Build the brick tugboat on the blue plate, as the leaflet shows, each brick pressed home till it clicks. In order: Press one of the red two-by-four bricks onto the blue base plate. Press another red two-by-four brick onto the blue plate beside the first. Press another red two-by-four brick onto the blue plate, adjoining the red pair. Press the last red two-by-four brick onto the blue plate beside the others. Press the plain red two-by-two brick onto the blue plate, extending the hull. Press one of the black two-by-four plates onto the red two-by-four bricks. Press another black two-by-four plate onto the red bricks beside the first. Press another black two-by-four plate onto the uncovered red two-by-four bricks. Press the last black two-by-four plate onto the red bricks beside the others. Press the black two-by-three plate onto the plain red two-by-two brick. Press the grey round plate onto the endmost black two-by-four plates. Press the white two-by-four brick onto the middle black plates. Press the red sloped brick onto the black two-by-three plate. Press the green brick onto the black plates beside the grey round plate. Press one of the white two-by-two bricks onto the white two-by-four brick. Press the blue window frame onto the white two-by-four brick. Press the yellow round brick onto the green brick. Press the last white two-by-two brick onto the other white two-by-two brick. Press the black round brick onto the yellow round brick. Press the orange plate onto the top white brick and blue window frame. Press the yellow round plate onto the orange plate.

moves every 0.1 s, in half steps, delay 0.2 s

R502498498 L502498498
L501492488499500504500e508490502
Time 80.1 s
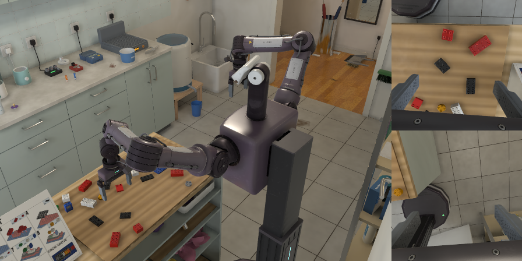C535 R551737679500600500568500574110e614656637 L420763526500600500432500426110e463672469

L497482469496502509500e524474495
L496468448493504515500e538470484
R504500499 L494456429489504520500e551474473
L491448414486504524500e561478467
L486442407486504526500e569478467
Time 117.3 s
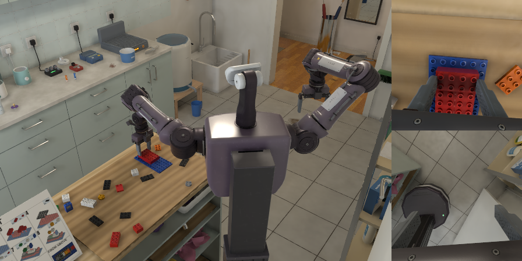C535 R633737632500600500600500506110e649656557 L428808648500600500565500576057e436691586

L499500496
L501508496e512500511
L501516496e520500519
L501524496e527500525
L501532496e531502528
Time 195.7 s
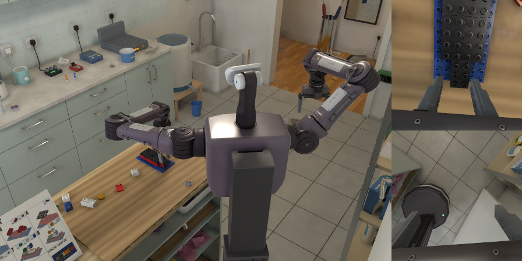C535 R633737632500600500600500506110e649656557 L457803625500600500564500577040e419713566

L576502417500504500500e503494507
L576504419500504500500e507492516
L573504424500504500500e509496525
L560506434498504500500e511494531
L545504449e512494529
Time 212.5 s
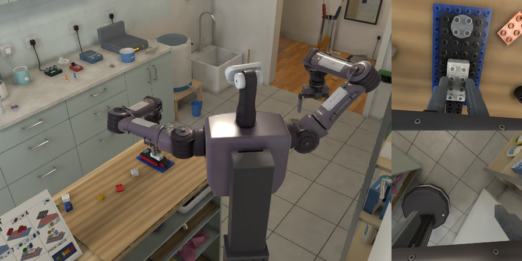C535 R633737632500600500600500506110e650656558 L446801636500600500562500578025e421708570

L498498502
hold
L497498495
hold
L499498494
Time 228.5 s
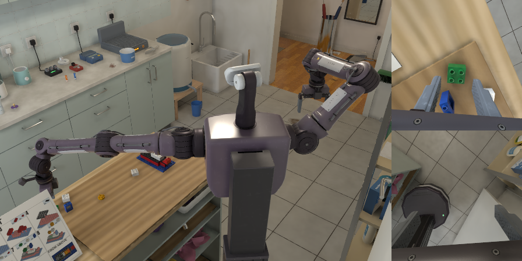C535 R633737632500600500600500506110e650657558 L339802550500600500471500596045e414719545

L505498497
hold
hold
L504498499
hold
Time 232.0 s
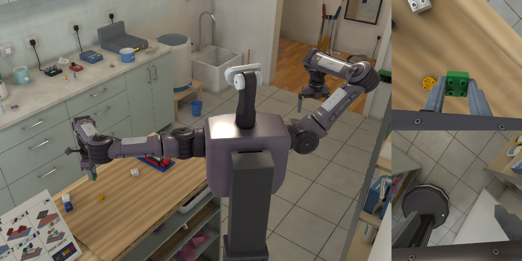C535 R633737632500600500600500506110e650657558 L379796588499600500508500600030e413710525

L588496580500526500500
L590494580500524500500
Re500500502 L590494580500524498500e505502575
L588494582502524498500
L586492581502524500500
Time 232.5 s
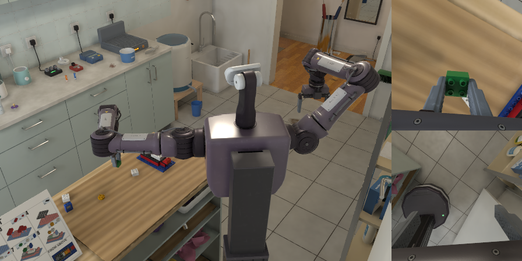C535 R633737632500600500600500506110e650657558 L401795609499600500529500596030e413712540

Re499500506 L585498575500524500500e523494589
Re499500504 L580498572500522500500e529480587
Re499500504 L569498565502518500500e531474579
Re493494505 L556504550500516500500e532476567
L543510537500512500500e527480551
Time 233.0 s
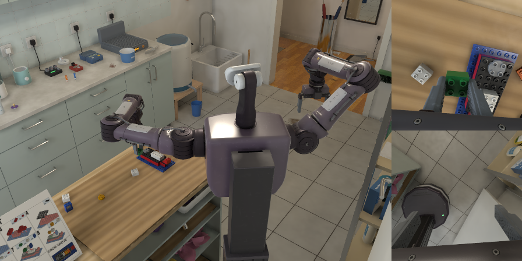C535 R633737632500600500600500506110e650657558 L426795633500600500552500585030e418710562

L529512525502508500500e522486538
L517510514e515490524
L509506506500502500500
L504502501
hold
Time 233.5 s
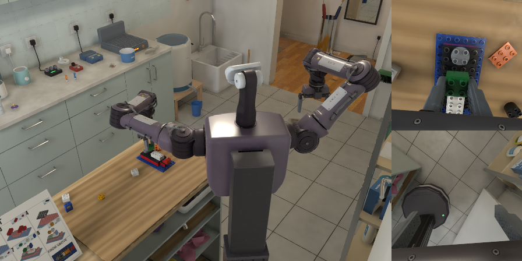C535 R633736632500600500600500506110e649656557 L437797643499600500560500580030e424705574

hold
hold
hold
L498498498
L497498497
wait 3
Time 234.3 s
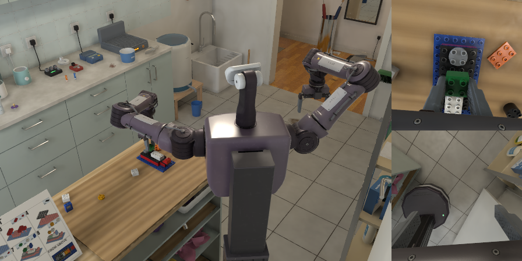C535 R633737632500600500600500506110e649656557 L437798644499600500561500579030e424705575

L501506496
L499516496500502500500
L499520496
L498520498
L500516498
L503514497
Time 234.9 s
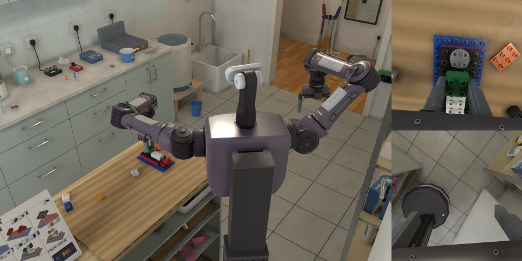C535 R633737632500600500600500506110e649656557 L437800644499600500561500579030e425706575

L503508497
L503504497
L505504497
hold
L502502500
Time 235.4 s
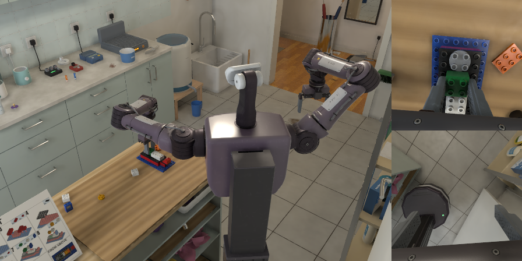C535 R633737632500600500600500506110e649656557 L437804644499600500561500579030e425707576

L502500502
L500500502
L498498500
L497498497
hold
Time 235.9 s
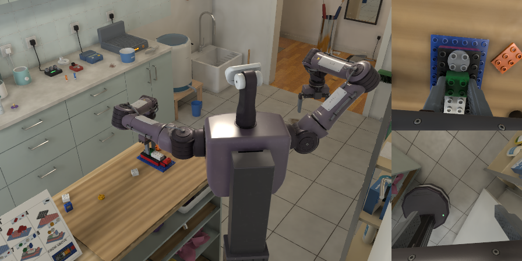C535 R633737632500600500600500506110e649656558 L437804644499600500561501579030e425707576

L499498496
L499498494
L501500494
L503500497
L502506498
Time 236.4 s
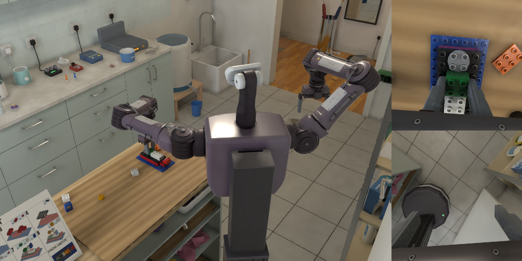C535 R633737632500600500600500506110e649656557 L437804644499600500561500579030e425707576

L502512498
L502518498
L502522498
L502520498
hold
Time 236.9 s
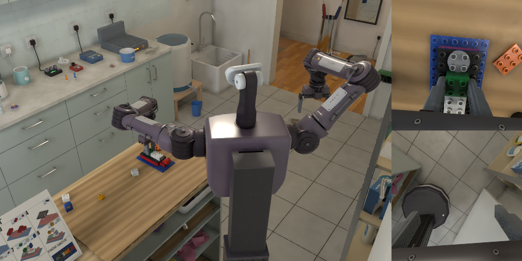C535 R633737632500600500600500506110e649656558 L437805644499600500561500579030e425708576

hold
L500510498500500498510
L501500496500500498511
L501498496
hold
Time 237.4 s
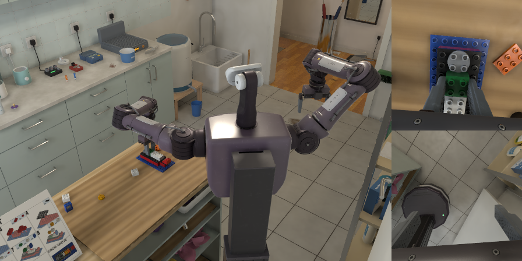C535 R633737632500600500600500506110e649656558 L437805644500600500561500579030e425708576

hold
L501492496
L500476498
L499462496500502500504
L490454479500510500500
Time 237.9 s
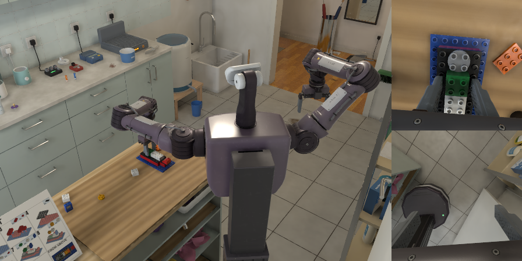C535 R633737632500600500600500506110e649656557 L437805643500600500561500579041e425708575

L479456456500522500500
L466476433500534500500
L456500416500542500500
L454518416500544500500
L458528423500540500500
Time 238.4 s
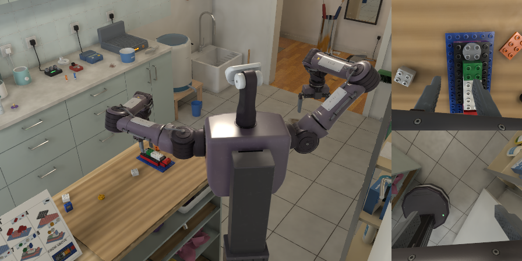C535 R633737632500600500600500506110e649656557 L432795635500600500573500568045e419705565

L468526435500534500500
L476520451500526500500
L485514466500518500500
L491508477500512502500
L496502489
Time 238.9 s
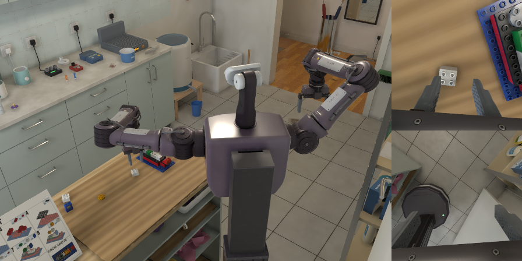C535 R633736632500600500600500506110e649656558 L422801617500600501591499541045e413709546

hold
L500498498
hold
L500500498
L498516498500498500500
L499534496500494500500
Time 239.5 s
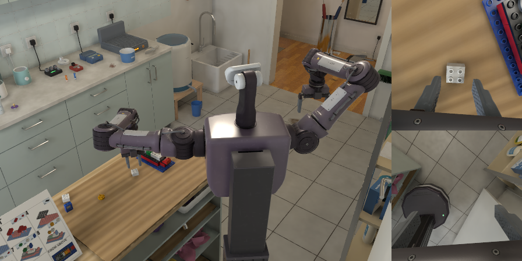C535 R633737632500600500600500506110e649656558 L420803613500600500594500534045e413710544

L498540498
L498534498500498500500
L500524498
L502512498500500500460
L502506498500500500460
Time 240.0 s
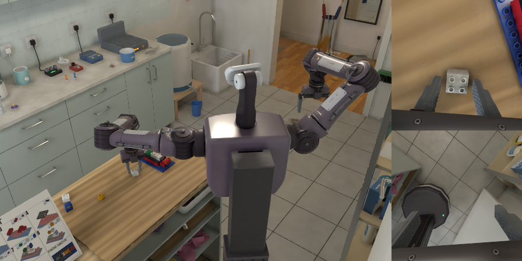C535 R633737632500600500600500506110e649656558 L420811613500600500593500537045e413711546

L500502498500500500460
hold
hold
L503498497500500500463
hold
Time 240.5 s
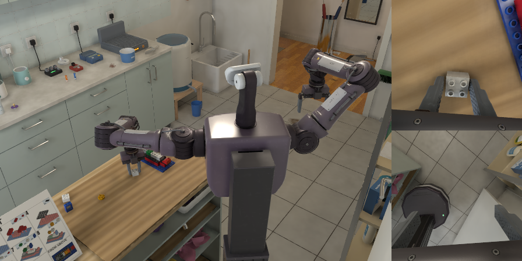C535 R633737632500600500600500506110e649656558 L420813613500600500593500537031e414711547

L500498498
hold
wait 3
Re497500503 L513480507502494500500e502490511
L528464521502486500500
L546452539500474500500
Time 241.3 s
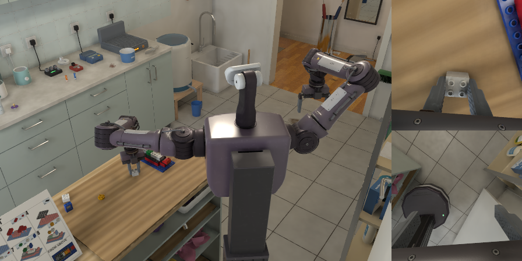C535 R633737632500600500600500506110e649656558 L420813613500600499593500537030e414711547

L562450551498464500500
L569450559500462500500
L569454557500462500500
L561464549500466500500
L550478542500470500500
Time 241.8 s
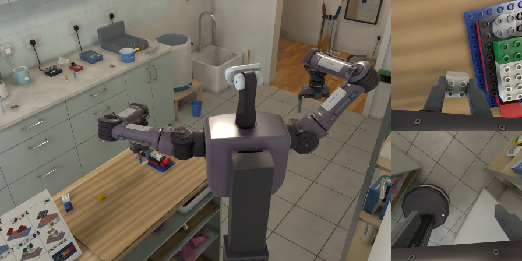C535 R633737632500600500600500506110e649656558 L433801625500600500580500560030e416707557

L538490529500478500500
L526494520500486500500
L516496512500492498500
L507498506502494498500
hold
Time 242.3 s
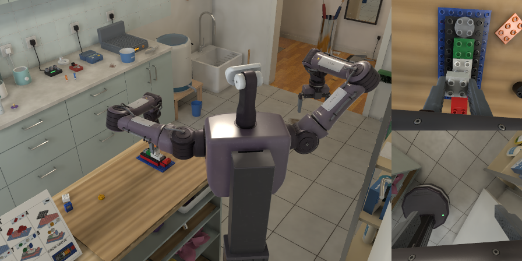C535 R633737632500600500600500506110e649656557 L445796636500600499563500578030e421705570

L501498496500500500500
hold
hold
L498508498
L497514497e505498507
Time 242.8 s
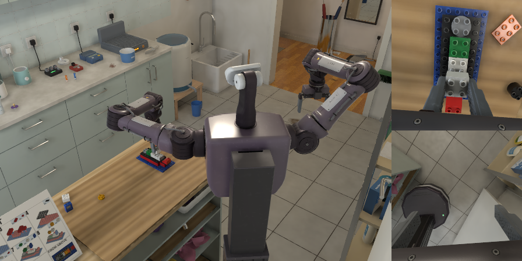C535 R633737632500600500600500506110e649656557 L446796636501600500561500579030e422705570

L499516496
L501512496
hold
L503502497
L505500497
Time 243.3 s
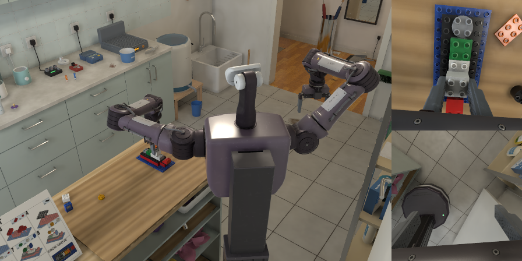C535 R633737632500600500600500506110e649656557 L446799636501600500561500579030e422705571

L504500499
L502500500
L502500502
L500500502
L498500500
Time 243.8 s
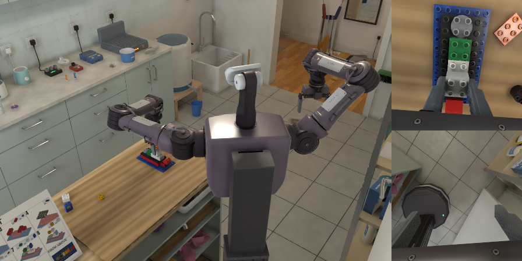C535 R633737632500600500600500506110e649656557 L447799636500600500561500579030e422705571

L497500497
L495500497
L497500495
L499500494
hold
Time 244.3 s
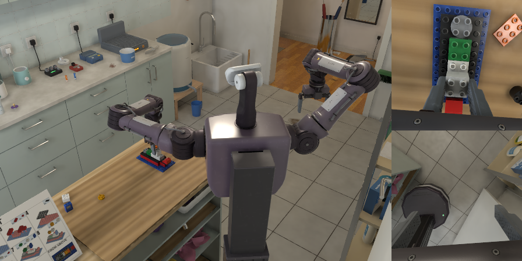C535 R633737632500600500600500506110e649656557 L446799637501600500561500579030e422705571

L501502496
L503506497
L502512498
L502518498
L500522498
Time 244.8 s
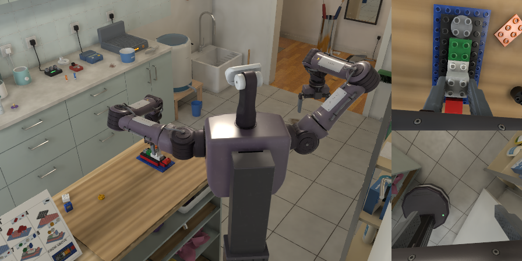C535 R633737632500600500600500506110e649656557 L446800636500600500561500579030e422705571

L500520498
hold
hold
L500510498500500500510
L500500498500500500511
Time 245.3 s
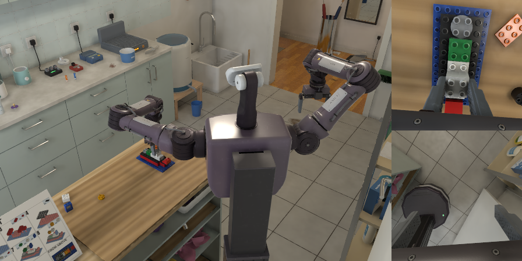C535 R634737631500600500600500506110e649656558 L446800636500600500561500579030e422706572

L500498498
hold
hold
L501494496
L500474498
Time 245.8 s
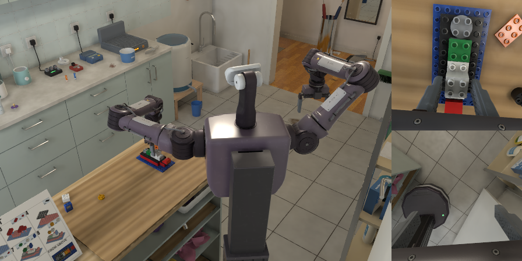C535 R633737632500600500600500506110e649656557 L446800637500600500561500579041e422706571

L493456494500502500504
L470460471
L443474444500502500500
L425490425500504500500
L414502419500506500500
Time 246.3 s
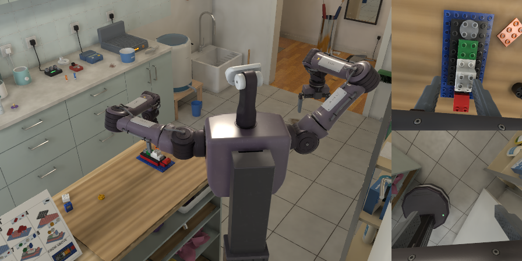C535 R633737632500600500600500506110e649656557 L443793634500600500562500579045e420704567

L412508418
L412508416500504502500
L414508419500506502500
L416508419
L416508419500504500500
